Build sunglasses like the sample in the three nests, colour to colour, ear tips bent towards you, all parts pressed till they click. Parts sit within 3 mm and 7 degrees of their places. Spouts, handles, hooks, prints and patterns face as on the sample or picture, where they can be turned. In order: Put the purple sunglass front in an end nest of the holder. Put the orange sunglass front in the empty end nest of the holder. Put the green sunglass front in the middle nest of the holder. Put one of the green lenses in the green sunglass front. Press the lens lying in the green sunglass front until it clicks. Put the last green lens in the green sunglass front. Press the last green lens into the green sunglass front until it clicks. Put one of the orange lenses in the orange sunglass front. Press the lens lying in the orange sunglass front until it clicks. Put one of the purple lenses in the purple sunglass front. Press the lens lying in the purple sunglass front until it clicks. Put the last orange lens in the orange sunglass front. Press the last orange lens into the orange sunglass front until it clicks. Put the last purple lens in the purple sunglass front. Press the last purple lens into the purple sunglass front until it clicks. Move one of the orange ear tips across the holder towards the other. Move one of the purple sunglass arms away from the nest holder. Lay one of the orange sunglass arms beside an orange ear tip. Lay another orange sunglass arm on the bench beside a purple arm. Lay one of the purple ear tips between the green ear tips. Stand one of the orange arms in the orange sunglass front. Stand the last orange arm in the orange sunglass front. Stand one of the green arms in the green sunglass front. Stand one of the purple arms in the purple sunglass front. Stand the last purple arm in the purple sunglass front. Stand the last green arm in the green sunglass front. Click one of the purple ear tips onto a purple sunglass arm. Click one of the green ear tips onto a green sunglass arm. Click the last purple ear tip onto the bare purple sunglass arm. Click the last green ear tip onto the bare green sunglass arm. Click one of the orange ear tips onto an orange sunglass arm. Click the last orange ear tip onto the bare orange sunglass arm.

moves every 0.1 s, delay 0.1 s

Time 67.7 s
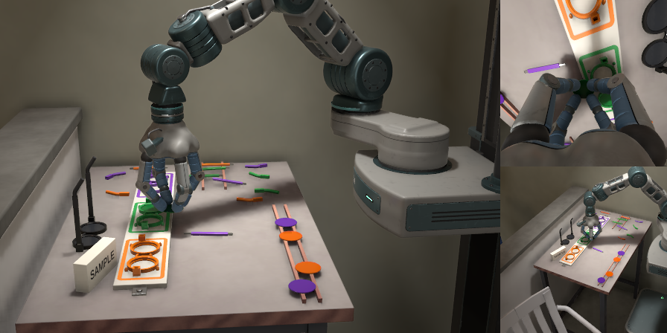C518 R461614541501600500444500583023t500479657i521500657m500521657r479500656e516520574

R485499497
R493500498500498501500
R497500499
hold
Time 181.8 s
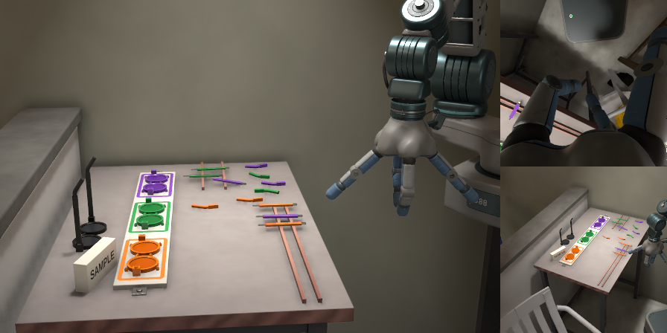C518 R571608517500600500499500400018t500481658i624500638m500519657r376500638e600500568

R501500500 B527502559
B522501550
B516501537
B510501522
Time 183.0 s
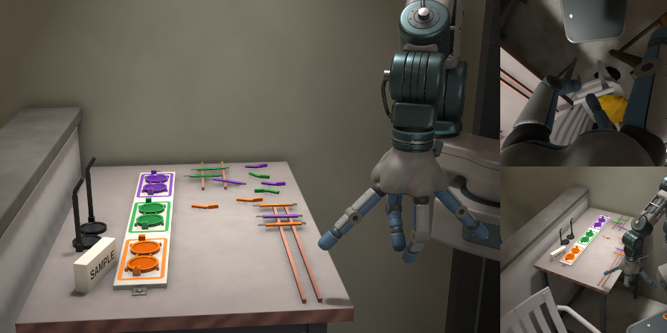C518 R559608473500600500516500401018t500481658i624500638m500519657r376500638e579500527

R501499501 B533500499
B517500500
R501499502 B505500497
B500500489
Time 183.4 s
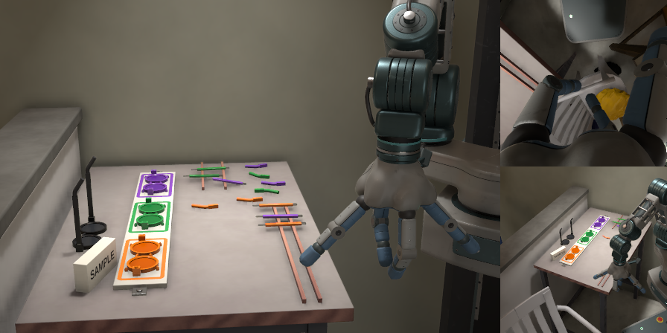C518 R554608466500600500515500401018t500481658i624500638m500519657r376500638e574500520

B501500478
B503500466
B504500455
B505500446
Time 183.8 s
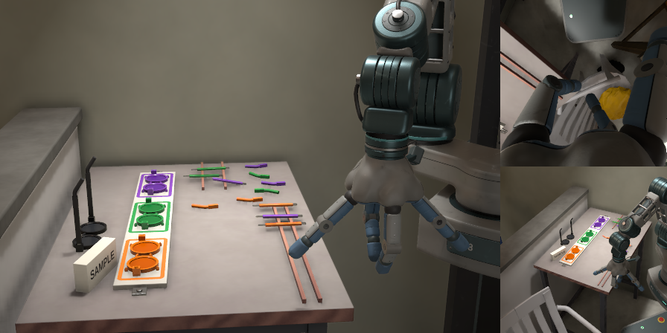C518 R549608471500600500506500400018t500481658i624500638m500519657r376500638e574500523

R499500501 B505500438
B506500432
B506500426
B507500423
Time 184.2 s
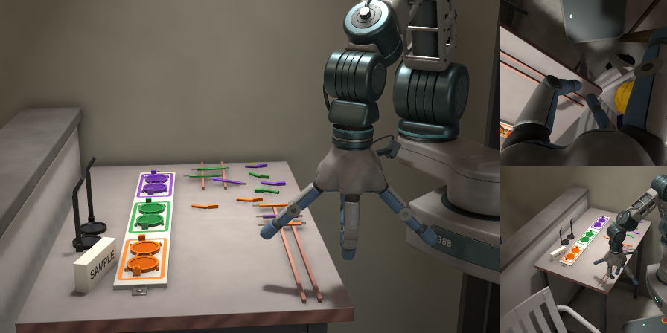C518 R538608484500600500486500401018t500481658i624500638m500519657r376500638e573500530

B507500421
B507500421
B507500422
B506500426
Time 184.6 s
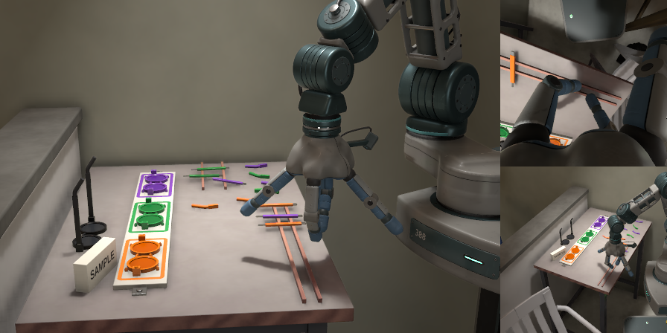C518 R529608501500600500463500407018t500481658i624500638m500519657r376500638e574500537

B506500432
B505500439
B505500447
B504500456
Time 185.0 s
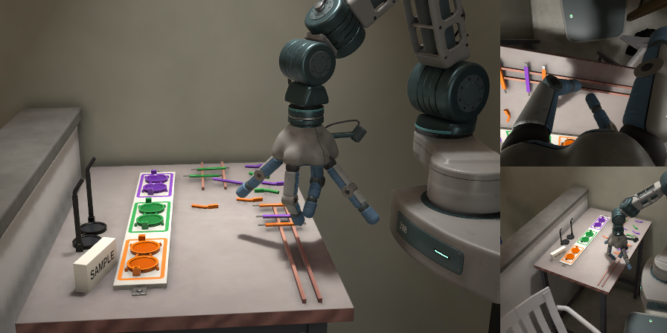C518 R526608516500600500446500416018t500481658i624500638m500519657r376500638e577500543

B503500467
R500500499 B502500478
B501500490
R500500499
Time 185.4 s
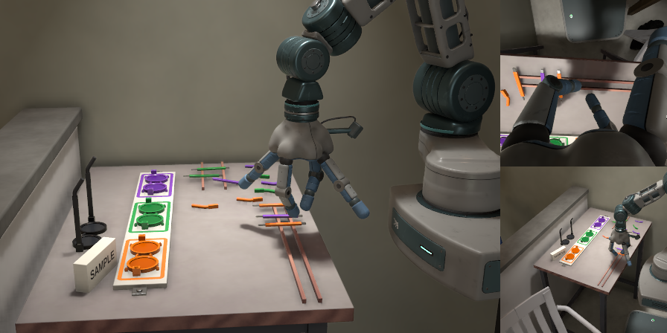C518 R525608522500600500440500420018t500481658i624500638m500519657r376500638e578500545

hold
hold
hold
R497501503500495500500 B500500500
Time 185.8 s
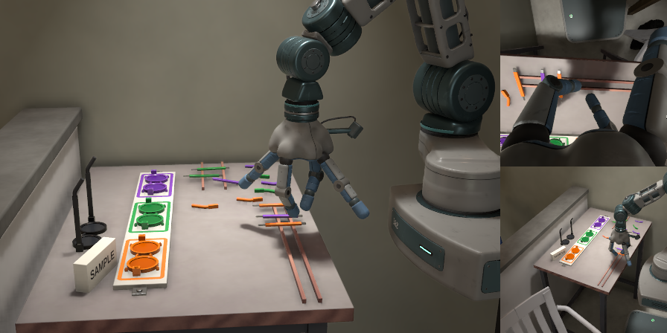C518 R525608522500600500440500420018t500481658i624500638m500519657r376500638e578500545

R494501507500489500500
R490502511500483500500
R487503514500479500500
R485504516500475500500
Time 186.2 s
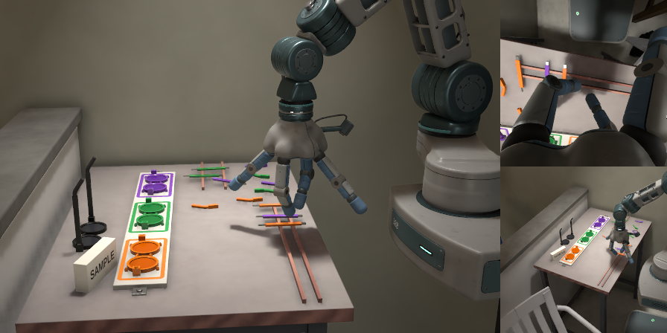C518 R521609526500600500459500409018t500481658i624500638m500519657r376500638e575500546

R485504518500473500500
R485503517500474501500
R486503516500476501500
R489503512501481500500
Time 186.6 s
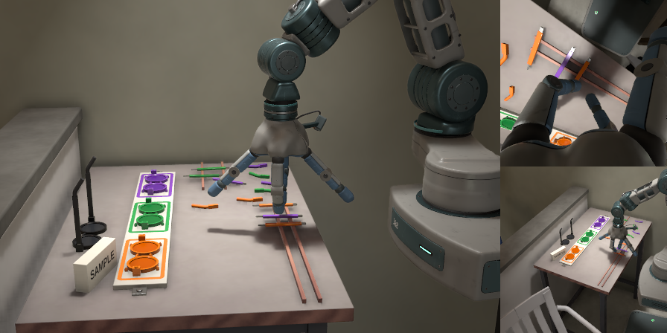C518 R515610533500600499495499400018t500481658i624500638m500519657r376500638e570501548

R492502508501486500500
R496501504500492500500
R499500502
R500500501
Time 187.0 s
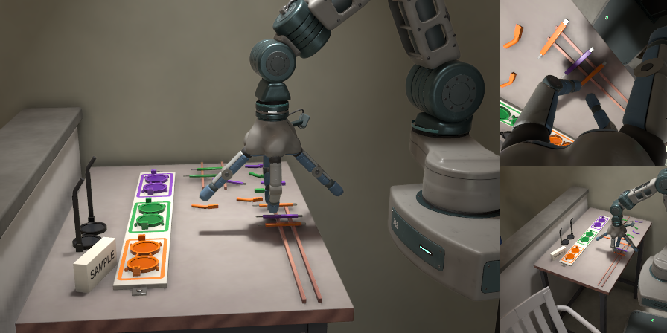C518 R513611536500600500509500400018t500481658i624500638m500519657r376500638e568502549

hold
hold
R500509500
R499518500
R499521500
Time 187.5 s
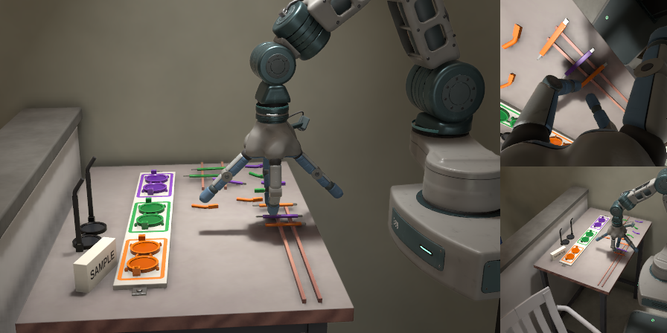C518 R513615536500600500509500400018t500481658i624500638m500519657r376500638e566503548

R500518499e493507497
R500514499500499501500
R500511500
hold
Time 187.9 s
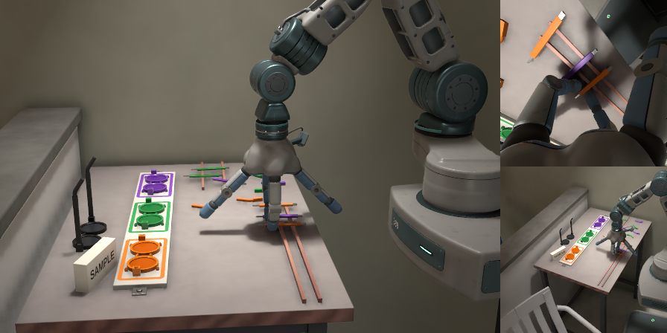C518 R513621536500600500510500400018t500481658i624500638m500519657r376500638e563505547

R500502500
hold
hold
hold
Rt500505500m500495500
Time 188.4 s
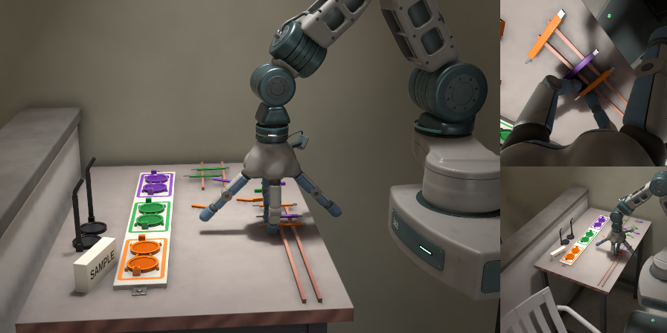C518 R513622536500600500510500400018t500481658i624500638m500519657r376500638e563505547

hold
Rt500505500m500495500
Rt500506500m500495500
Rt500505500m500495500
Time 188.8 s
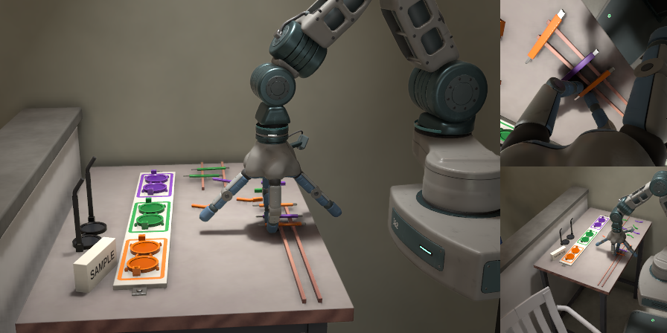C518 R513622536500600500510500400007t500487658i624500638m500514658r376500638e563505547

Rt500502500m500499500
Rt500502498i499500501m500496497r502500502
Ri497500502r504500503
Ri497500503r504500504
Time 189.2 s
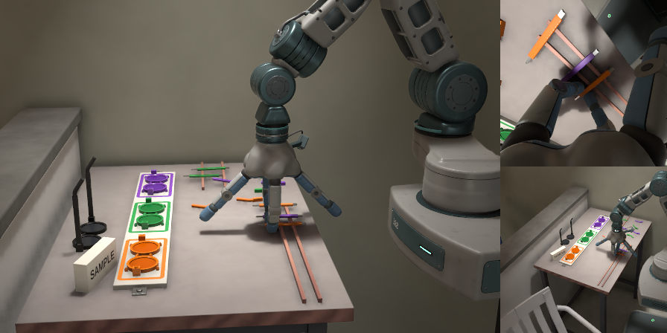C518 R513622536500600500510500400006t500488658i623500639m500513657r377500639e563505547

Ri497500503r504500503
Ri495500504m500497499r504500504
Ri497500502
hold
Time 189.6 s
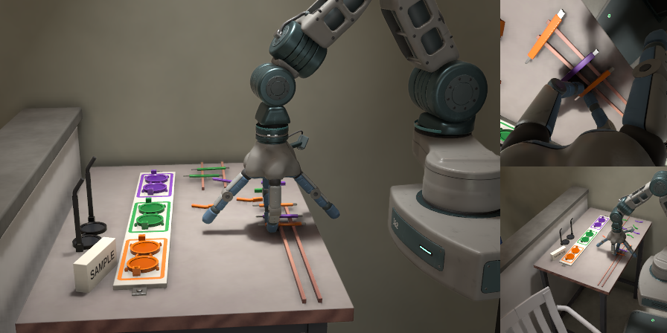C518 R513622536500600500510500400006t500488657i618500643m500513657r382500643e562505547

R500499500i498500502r500500499
R499491500
R497484499
R487485492500500504500t500501499i500500499r498500499
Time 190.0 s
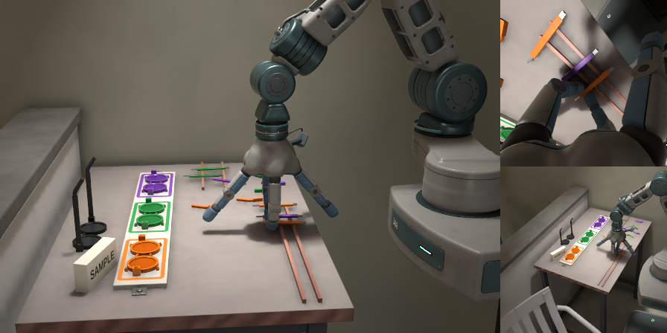C518 R512618535500600500510500400006t500488657i617500645m500513658r382500643e564504547

R477491486500501507500i503500498
R470496482499501509500
R471500482499500509500
R480507487499500506500
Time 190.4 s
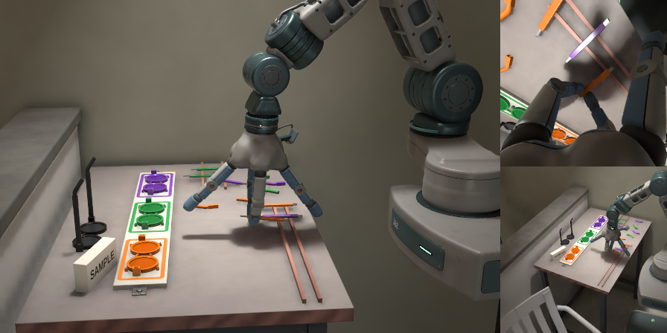C518 R501616529489599499509500400006t500488657i619500643m500513657r381500643e561504545

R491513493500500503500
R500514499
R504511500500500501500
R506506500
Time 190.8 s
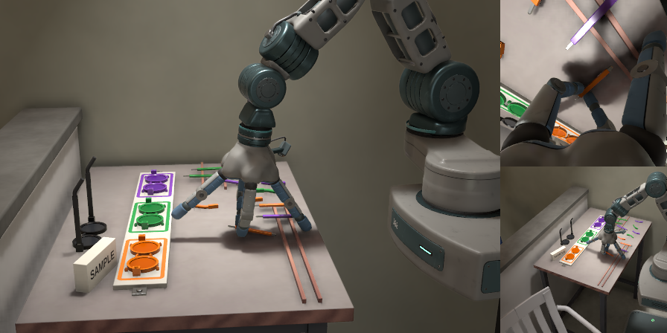C518 R500621527486599499509500400006t500488657i619500643m500513657r381500643e558506543

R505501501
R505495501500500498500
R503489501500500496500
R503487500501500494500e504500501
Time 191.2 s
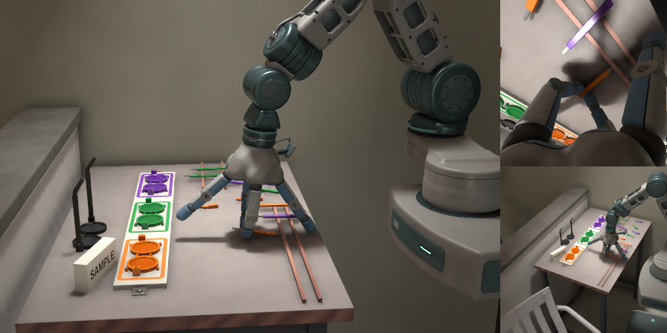C518 R501619527488599499509500400006t500488657i619500643m500513657r381500643e559505544

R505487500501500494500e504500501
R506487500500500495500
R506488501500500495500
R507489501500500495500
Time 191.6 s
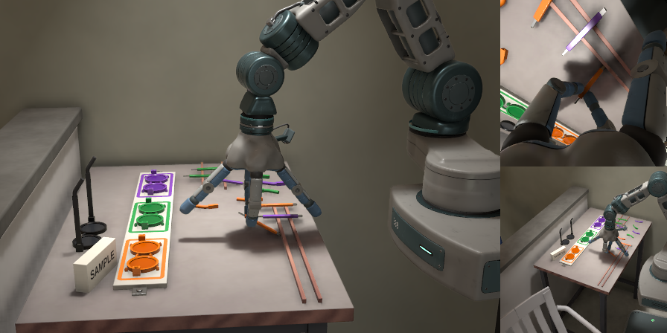C518 R504614528496600500509500400006t500488657i619500643m500513657r381500643e561505545

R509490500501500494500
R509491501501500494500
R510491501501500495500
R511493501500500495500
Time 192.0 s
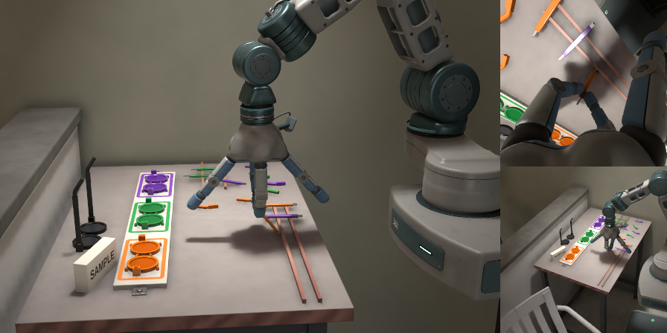C518 R508610528503600501509500400006t500488657i619500643m500513657r381500643e562503545

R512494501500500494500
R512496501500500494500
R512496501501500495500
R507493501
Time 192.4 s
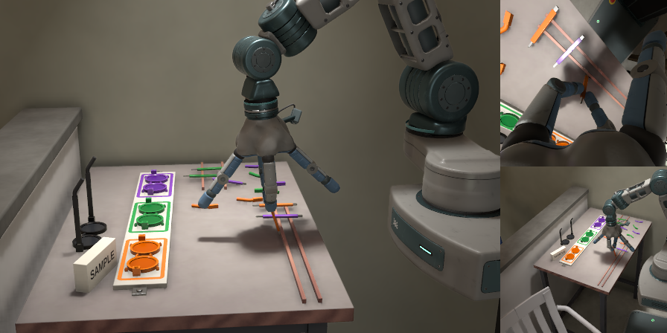C518 R513608529511599501509500400006t500488657i619500643m500513657r381500643e563503546

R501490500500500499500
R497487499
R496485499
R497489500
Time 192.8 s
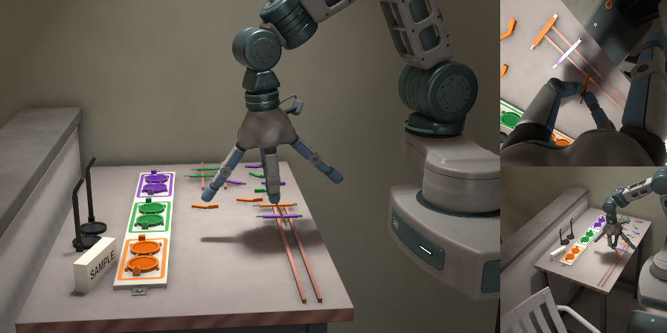C518 R513603528512599501509500400006t500488657i619500643m500513657r381500643e565502547

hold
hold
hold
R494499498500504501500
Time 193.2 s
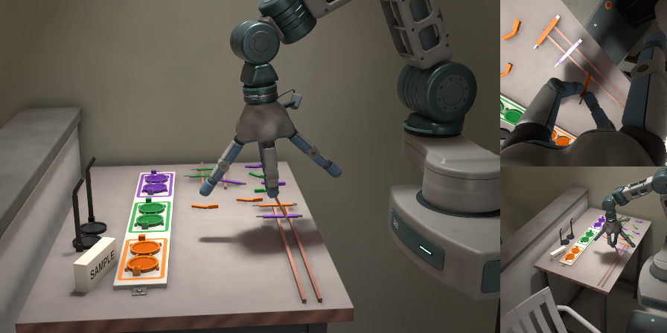C518 R513602529512599501509500400006t500488657i619500643m500513657r381500643e565501547

R488499497500510503500
R480498495500516505500
R473498494500522507500
R468497493501526509500
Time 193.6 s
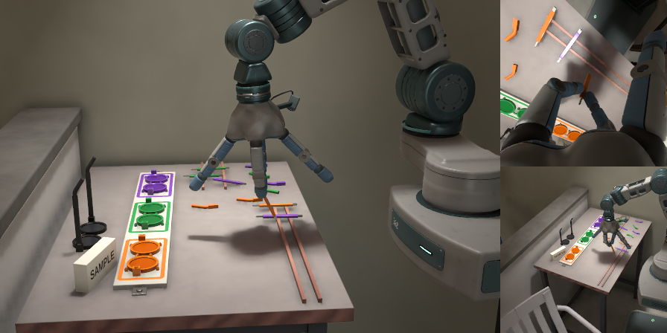C518 R505601527505600499487500401006t500488657i619500643m500513657r381500643e562502546

R465497492502529509500
R464497491503529509500
R463497490504529509500e485508487
R464496490505529509500
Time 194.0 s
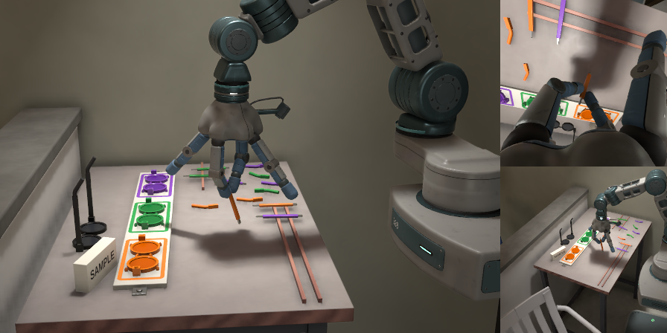C518 R489600523493600504448500415006t500488657i619500643m500513657r381500643e556504542

R465497490506530509500
R463498490507529508500
R462498490508529507500
R462497490509529506500
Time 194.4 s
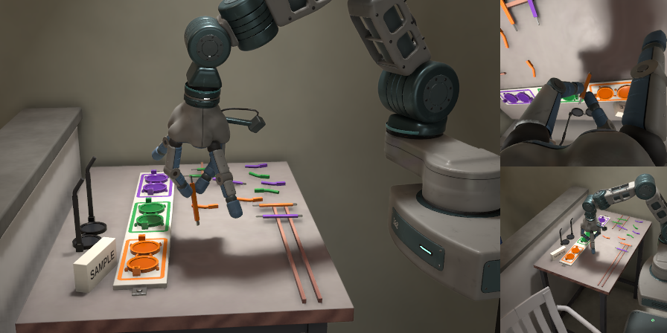C518 R474598520487598517417499444006t500488657i619500643m500513657r381500643e544509533

R463497490509529505500
R464498490509528504500
R468498491508525503500
R476499492507518502500
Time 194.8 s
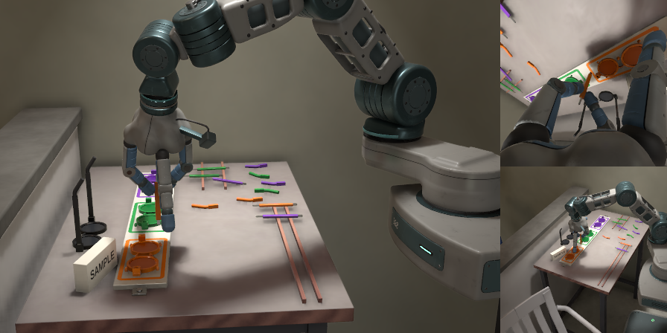C518 R459597516492594532402498481006t500488657i619500643m500513657r381500643e525517518

R485499495505511501500
R493499498503506501500
R496500499502503500500
R498500500501501500500
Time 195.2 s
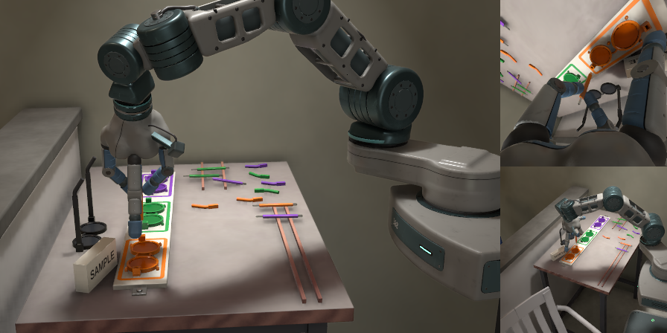C518 R455597515495593538400498492006t500488657i619500643m500513657r381500643e518519510

hold
hold
hold
hold
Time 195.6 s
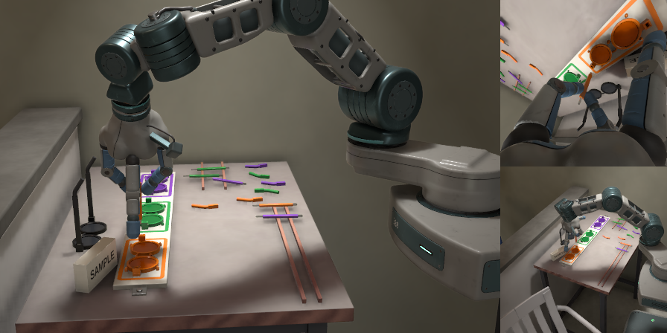C518 R455597515495592538400498492006t500488657i619500643m500513657r381500643e518520510

R500505500502500499500
R501510500503500498500
R500511500
R500509501
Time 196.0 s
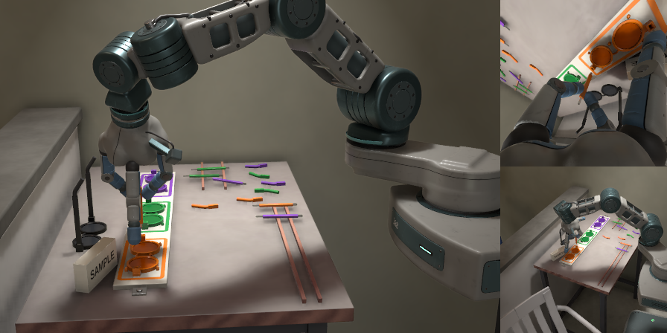C518 R455600515497591540400500492006t500488657i619500643m500513657r381500643e516521508

R500507501
R500507500e499507501
R500506499
R501506500
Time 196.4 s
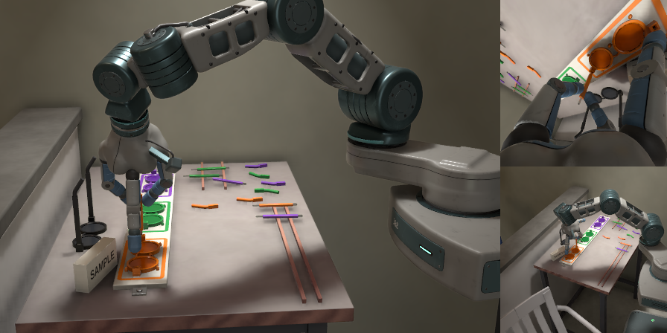C518 R455603515497591540400500492006t500488657i619500643m500513657r381500643e516524508

R500503500
hold
hold
R500500500
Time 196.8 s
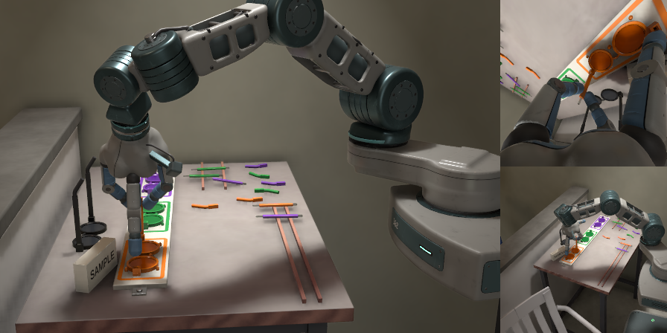C518 R455604515497591540400500492006t500488657i619500643m500513658r381500643e516524509

hold
Rt500501500m500498499
Rt500499500m500499500
Rt500498500m500502500
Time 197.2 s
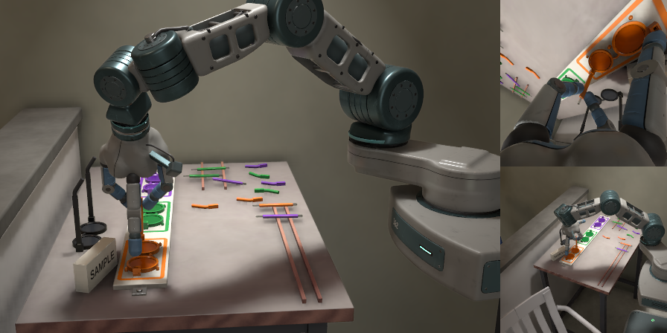C518 R455604515497591540400500492006t500487657i619500643m500513658r381500643e516524509

Rt500496500m500505500
Rt500495500m500505500
Ri501500499r499500499
Ri503500497r497500497
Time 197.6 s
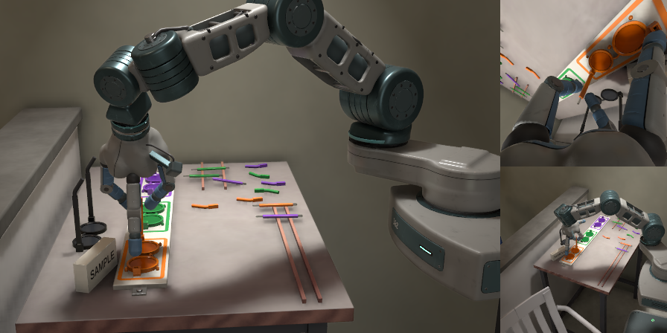C518 R455604515497591540400500492016t500482657i619500643m500518658r381500642e516524509

Ri504500496m500501500r496500497
Rr496500497
hold
R500497497i501500499
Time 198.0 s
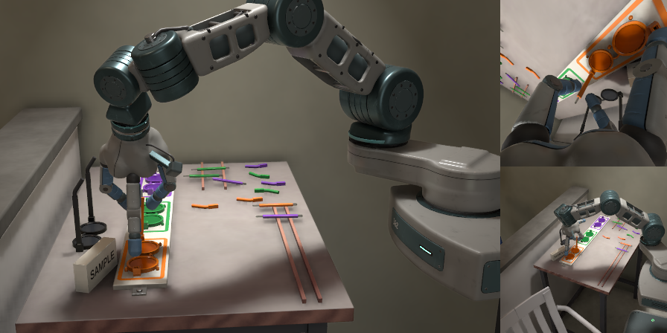C518 R455604515497591540400500492017t500482657i623500639m500518658r377500639e516524509

R501491492i501500499r499500499
R501487489
R501487489
R501491492
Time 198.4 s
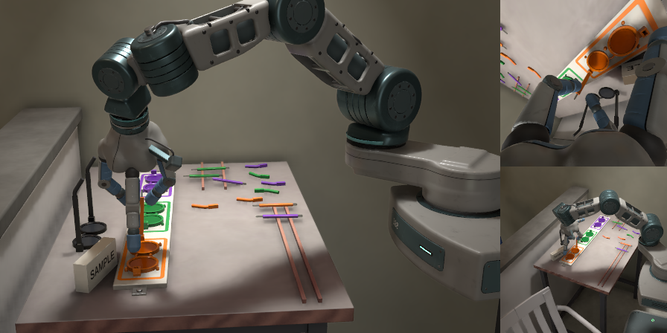C518 R455600511497592540400500492018t500482657i624500638m500518658r376500639e516522506

R501494495
hold
R500499499
hold
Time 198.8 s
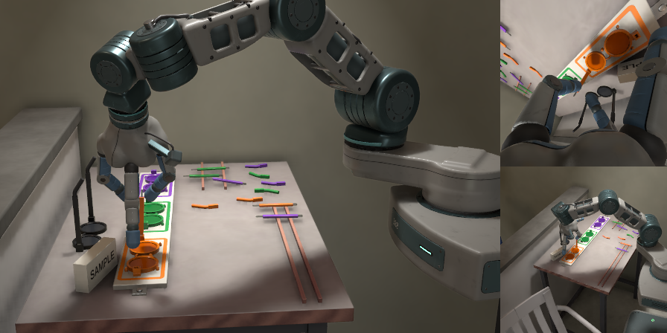C518 R456598510497592540400500492018t500482657i624500638m500518658r376500639e516521504

hold
hold
hold
R511500503498493499500
R524500507496485499500
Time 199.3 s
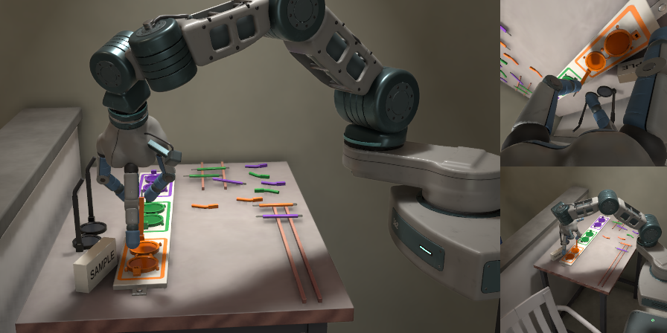C518 R457598510496592540401501489018t500482657i624500638m500518658r376500638e518520506

R536501517494478499500
R541504523493473498500
R543506529492470496500
R543507533491468495500e557479552
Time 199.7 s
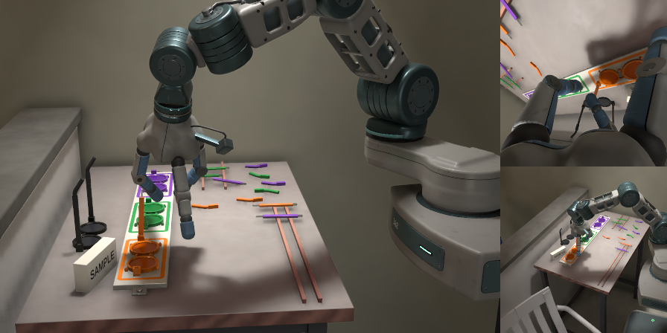C518 R472600518486595529411501454018t500482657i624500638m500518658r376500638e540512526

R541509537492468495500e552483546
R539510540492468494500
R537510542493469493500
R536510543494469492500
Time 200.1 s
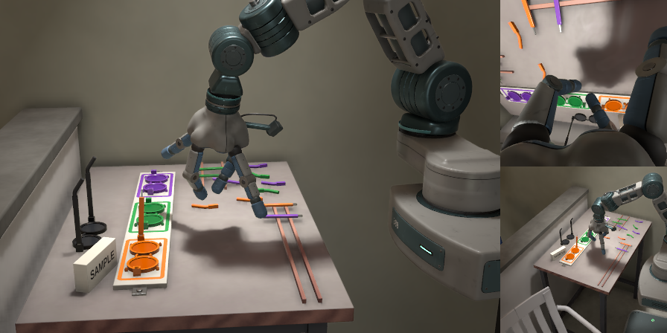C518 R488604534485598512441501419018t500482657i624500638m500518658r376500638e559505543

R536511544495469492500
R534511544496469492500
R533511542498470492500
R530510538499472492500
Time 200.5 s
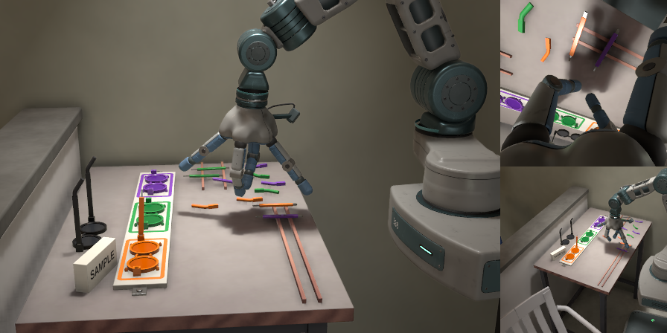C518 R503609552493600501482500402018t500482657i624500638m500518658r376500638e567503553

R523507529499478493500
R515505519500486495500
R508503510501493498500
R504501505501496499500
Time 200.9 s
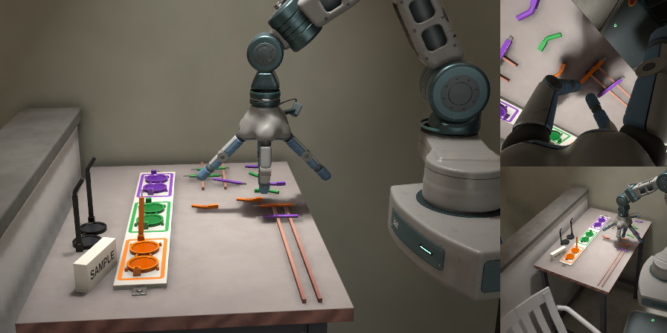C518 R510611560499600500505500400018t500482657i624500638m500518658r376500638e569503557

R502500502
R500500501
hold
hold
hold
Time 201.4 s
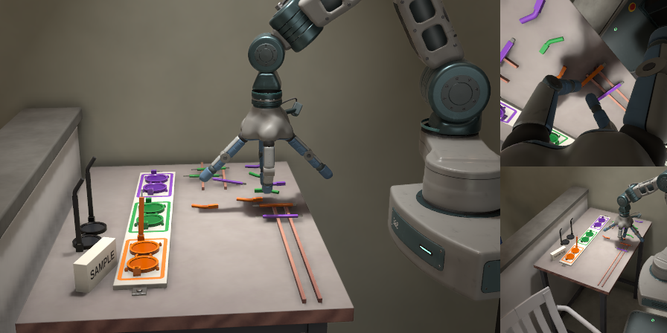C518 R511611561500600500507500400018t500482657i624500638m500518658r376500638e569503557

R500510499500499500500
R501518499500497500500e491508500
R501521500500497500500e493509500
R501517500500498500500
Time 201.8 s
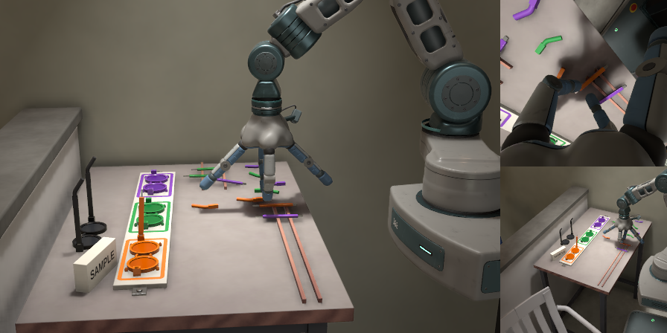C518 R511617561500600500510500400018t500482657i624500638m500518658r376500638e566505557

R501514500
R499511500
R500507500
hold
